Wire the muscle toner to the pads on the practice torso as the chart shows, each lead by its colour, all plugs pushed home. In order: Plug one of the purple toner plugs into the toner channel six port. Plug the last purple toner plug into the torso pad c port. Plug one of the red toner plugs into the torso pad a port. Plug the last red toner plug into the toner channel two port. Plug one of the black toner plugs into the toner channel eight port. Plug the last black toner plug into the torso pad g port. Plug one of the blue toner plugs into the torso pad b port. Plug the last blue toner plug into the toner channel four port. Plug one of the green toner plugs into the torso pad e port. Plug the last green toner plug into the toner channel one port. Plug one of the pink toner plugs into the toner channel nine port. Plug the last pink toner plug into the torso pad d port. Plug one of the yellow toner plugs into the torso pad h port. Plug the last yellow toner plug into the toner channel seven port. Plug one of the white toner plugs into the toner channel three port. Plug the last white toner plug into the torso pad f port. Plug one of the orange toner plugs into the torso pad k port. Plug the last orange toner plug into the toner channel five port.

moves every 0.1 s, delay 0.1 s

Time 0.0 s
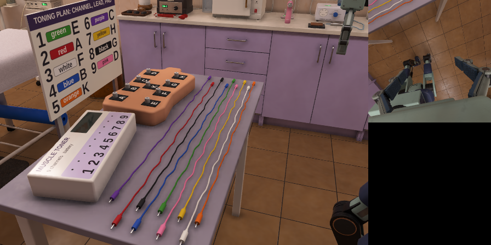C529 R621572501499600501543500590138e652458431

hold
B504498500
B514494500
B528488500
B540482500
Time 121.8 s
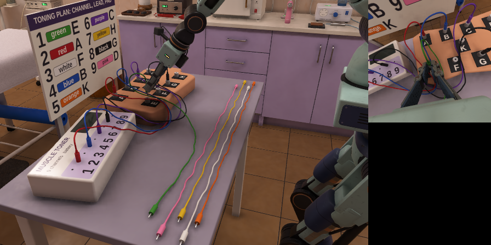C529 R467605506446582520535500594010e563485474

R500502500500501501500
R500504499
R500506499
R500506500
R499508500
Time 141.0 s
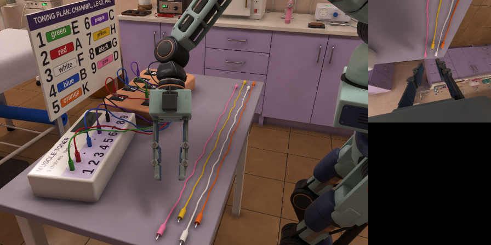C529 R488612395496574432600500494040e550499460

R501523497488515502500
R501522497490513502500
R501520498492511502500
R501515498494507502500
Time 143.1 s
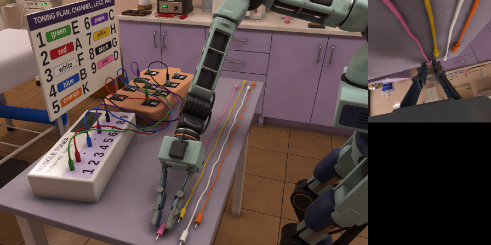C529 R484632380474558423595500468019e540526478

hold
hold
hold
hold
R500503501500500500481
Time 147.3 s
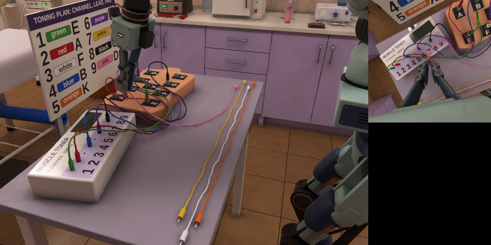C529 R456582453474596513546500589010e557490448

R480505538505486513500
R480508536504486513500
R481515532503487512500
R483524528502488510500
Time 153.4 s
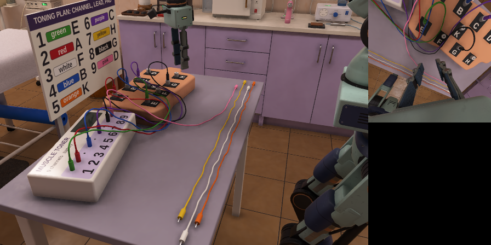C529 R495587519508600505452500588040e569487494

R535501529508488488500
R534503528509488488500
R534505526509488488500
R532508524509488489500
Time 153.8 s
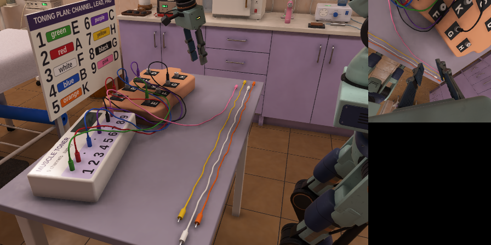C529 R510588531523595519437500578040e570486494

R532510524510487489500
R530514523510487490500
R529518522511488491500
R528522521511488491500
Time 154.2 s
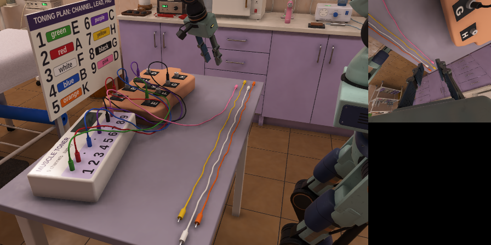C529 R524593541532587538424500565040e571484492

R526526518511488492500
R526531518512488492500
R525534516513488493500
R524536515513487494500
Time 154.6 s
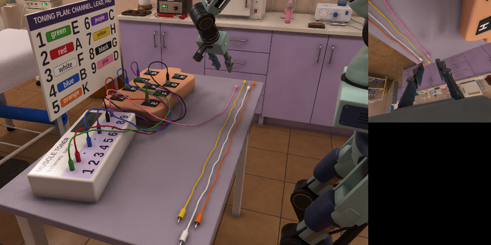C529 R536605550533575558413500550040e567486490

R522536514512488494500e477523495
R520534512510490495500e477526497
R516530510508492497500
R510521506506495499500
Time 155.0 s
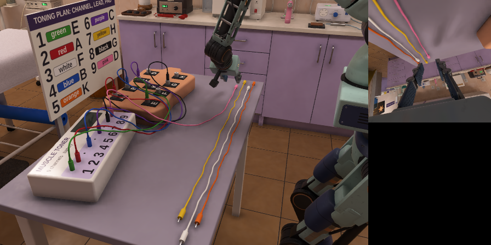C529 R545620556528561574406501535040e557496487

R506514503503497499500
R503507502501498500500
R501503501501499500500
hold
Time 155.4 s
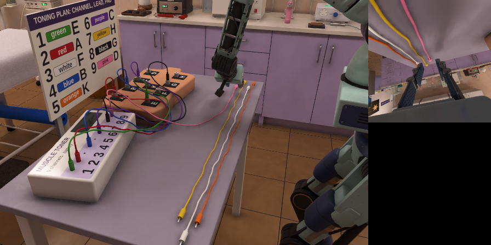C529 R547625557525558578405500531040e552502486

hold
hold
R504503512500500500479
R507507523500501500500
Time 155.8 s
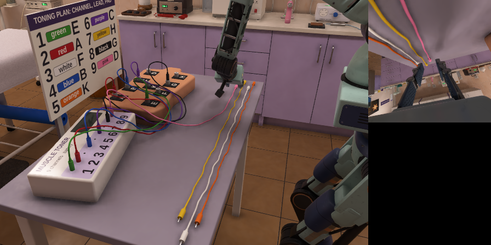C529 R547626558525557578405500531040e552503485

R508510529
R507510526
R505512517
R502514508
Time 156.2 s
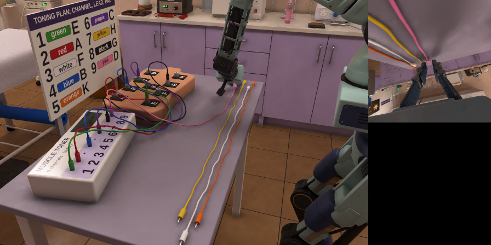C529 R551630569527557578405500532019e552507491

R500510502
hold
R501503500499500501490
R501503500499500500490
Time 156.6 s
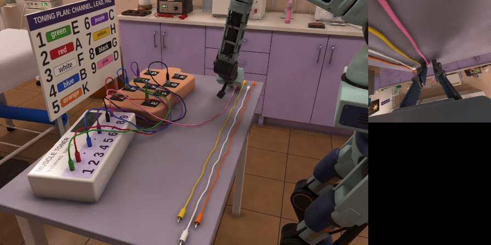C529 R550632570526557578405500532019e550511492

R500503500499500500490
R498503501499500501487
hold
R499503500
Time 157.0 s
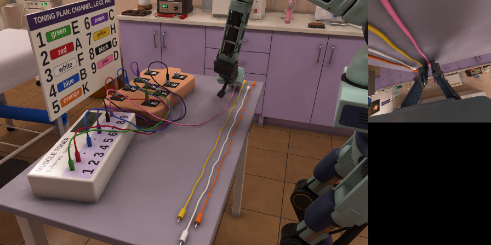C529 R551632570527557578405500532011e551510493

hold
hold
R496494500498502501500
R493485500496505502500
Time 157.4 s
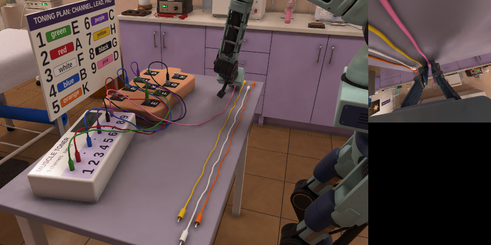C529 R551632570527557577406500533010e551510493

R490476501493508502500
R487474501491511504500
R485473501490513505500
R484473501489514506500
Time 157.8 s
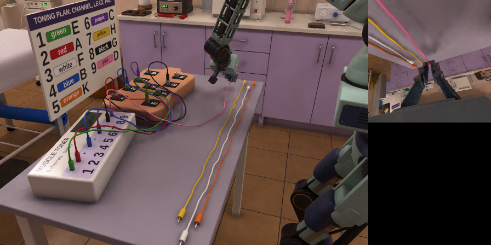C529 R546622571533567567411499545010e557502496

R483473501489514506500
R483473501490515507500
R484474501490515508500
R484474501490515508500
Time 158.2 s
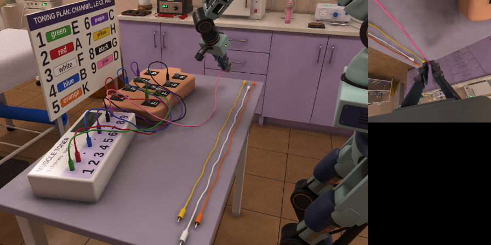C529 R539610571538579547422500563010e566496503

R484474502491515509500
R484474501492515509500
R484474501492515510500
R484475501492514510500
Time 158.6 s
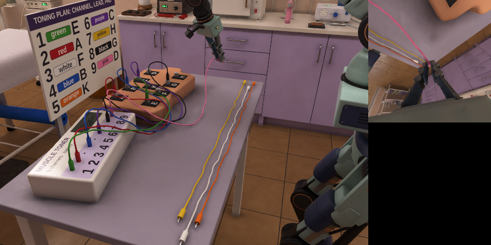C529 R532599571535590528438500578010e571495509

R483475502493515510500
R483477501494515511500
R482480501495514511500
R480481502495515512500
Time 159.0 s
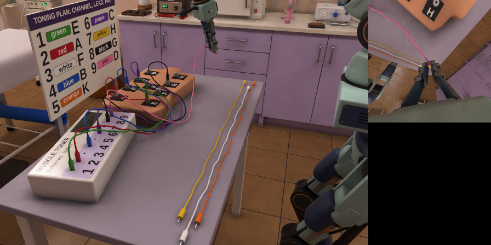C529 R524589572524596512457500590010e574496513

R478483502495515512500
R477486502496515512500
R475488502497515513500
R474491502498515513500
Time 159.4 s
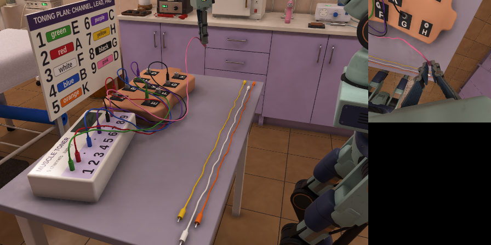C529 R514581572508600502478500597010e576498516

R473493503499514513500
R470496503499514513500
R469498504500514513500
R467500504501515513500
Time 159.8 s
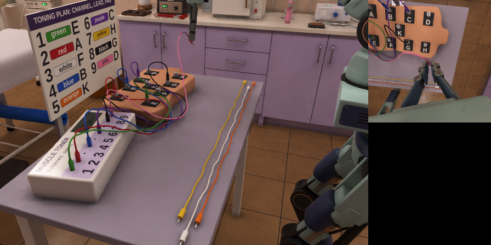C529 R502579573489599500499500600010e576499518

R466501504501515513500
R465502504502514513500
R464504505503514513500
R464505504504515513500
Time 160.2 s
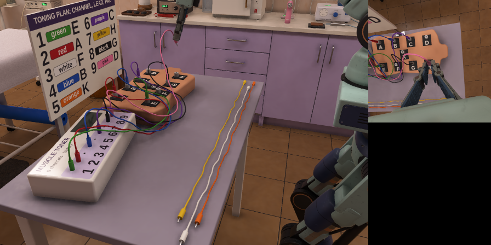C529 R487579575471596506521501598010e575500517

R464507505505515512500
R463510506505514512500
R464516507505513511500
R467523507506513510500
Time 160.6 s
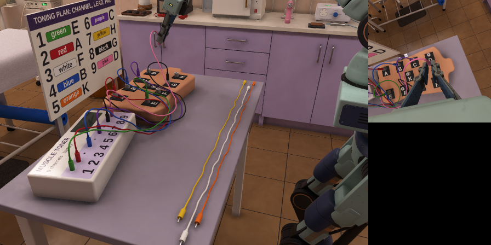C529 R472583577458589519542501591010e571501514

R474528506505510508500
R481532505504506505500
R489533505502503503500
R495531503501502501500
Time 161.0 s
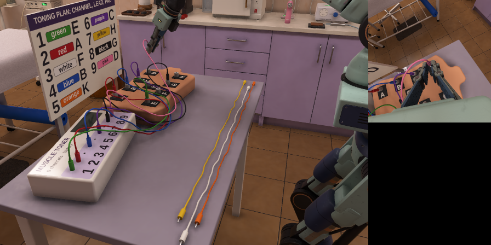C529 R461595580452583529553500585010e563508512

R498522501501501501500
R499513500
R500507500
R501504500
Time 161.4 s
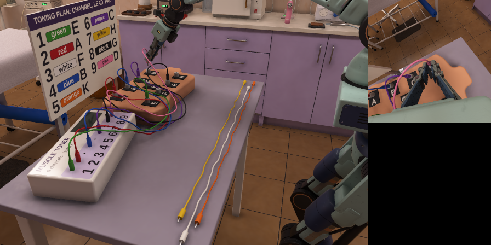C529 R460604580452582531554500584010e561514512

hold
hold
hold
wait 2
R499502500
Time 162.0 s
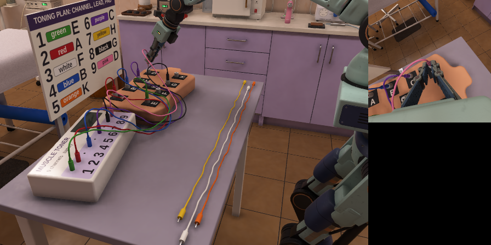C529 R460604581452582531554500584010e561514512

R499504500
R500506500501500501500
R500506500
R500508500
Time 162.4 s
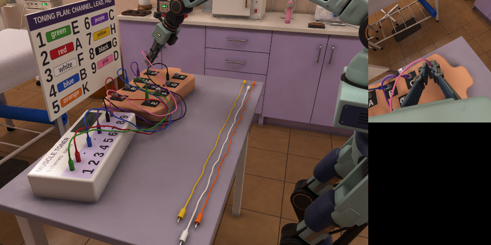C529 R460606581451581531554500584010e560515513

R500510500
R501512499
R502515499
R502516499
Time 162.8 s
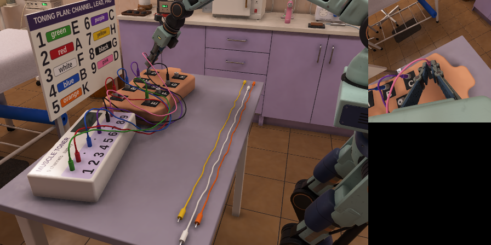C529 R460609581450580532554500584010e560516513

R503518498
R503518498498500497500
hold
R501512499
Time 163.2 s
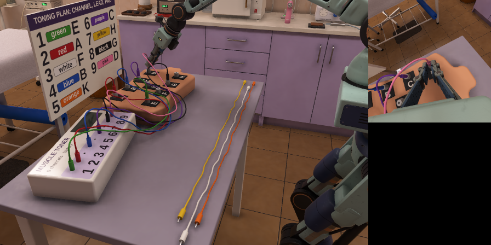C529 R460609581449580533554500584010e560516513

R501508499
R500505500
R500503500
hold
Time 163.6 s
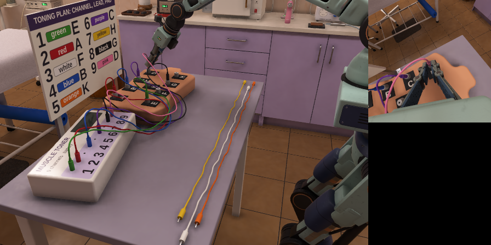C529 R460609581451581532554500584010e560516513

hold
R500503500499500499510
R500503500499500499508
hold
hold
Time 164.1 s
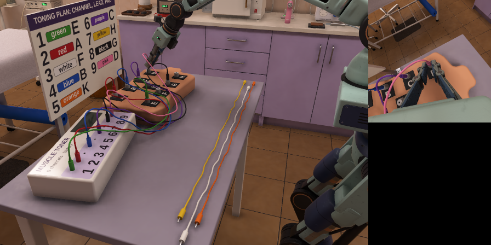C529 R460610581451582531554500584019e559517513

hold
hold
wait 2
R500500500500500500481
hold
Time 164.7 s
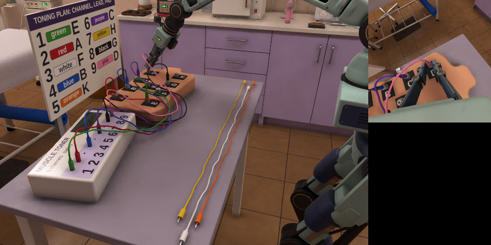C529 R460610581452582531554500584019e559517513

hold
hold
hold
hold
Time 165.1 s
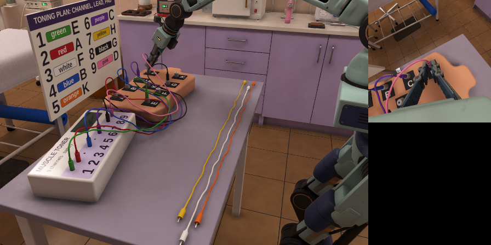C529 R460610581452582531554500584011e559517513

hold
hold
R501505500
R502509499
R502513499
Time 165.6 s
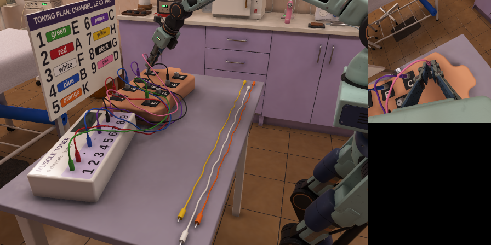C529 R460610581451582531554500584010e559517513

R502516499
R502517499
R502515499
R502508499
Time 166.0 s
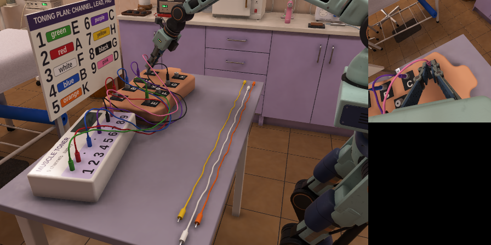C529 R460611581450580532554500584010e560517513

R501504500
R501501500
R501499500
hold
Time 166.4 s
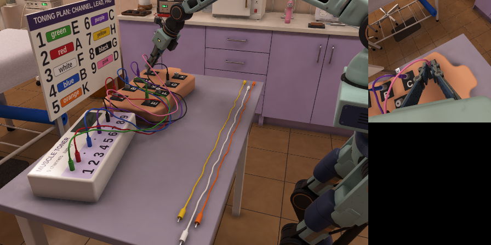C529 R460611581451581531554500584010e559518513

hold
R501499500500500500510
R501499500500500500508
hold
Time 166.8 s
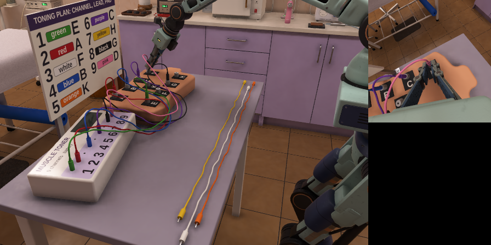C529 R460611581451582531554500584011e559518513

hold
hold
hold
R505493496
R511485493500499499521
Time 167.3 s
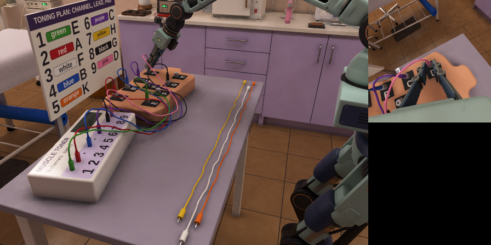C529 R460611581451582531554500584019e559518513

R517475491499497497500
R521473490497494495500e521475507
R524473492495490493500e524480511
R528474494494488491500e521486511
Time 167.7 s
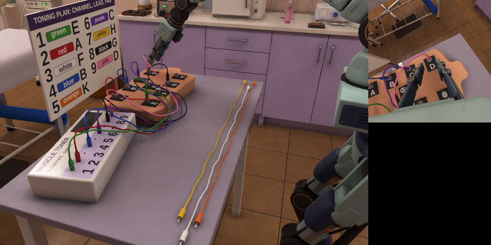C529 R467602577453584528550499587040e566507513

R528478495494486489500e517492510
R529482495495485488500e513497510
R531486496495485487500
R532489497496485487500
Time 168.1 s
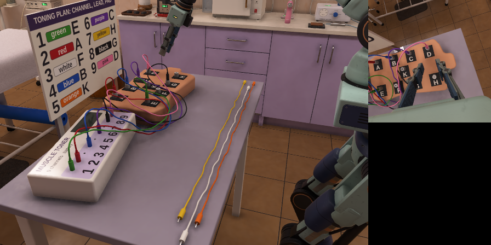C529 R479592575463592513532500595040e573502517

R533492498497485487500
R533495497497485487500
R533497497498485486500
R534498498499485486500
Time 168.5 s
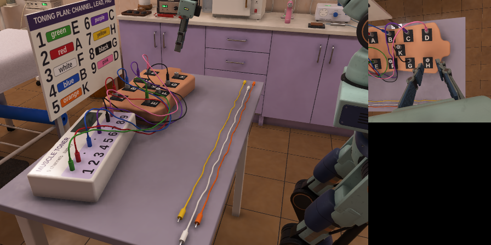C529 R493588573479598503511500599040e576502519

R533498498500485487500
R533498499501485486500
R532500498501485486500
R530502498502485487500
